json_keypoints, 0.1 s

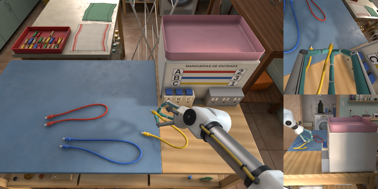R 481 -436 101, 57 42 -71, 60 -80 0, 6, tips 0 -14 197, 7 6 197, 0 5 195. Camera 90 -315 771, 61 -7 -79, -12 -99 0
{"arm": {"points": [413.3, -487.1, 185.5, 473.7, -425.8, 100.9, 489.2, -446.5, 100.9], "thumb": [0.0, -14.3, 197.0], "index": [6.7, 5.8, 196.9], "middle": [0.1, 4.9, 194.8]}}

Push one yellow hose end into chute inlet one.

{"arm": {"points": [395.1, -534.0, 185.4, 460.0, -471.3, 100.9, 484.8, -525.1, 100.8], "thumb": [0.0, 16.0, 184.0], "index": [-27.2, -15.8, 176.4], "middle": [28.0, -16.1, 176.3]}}
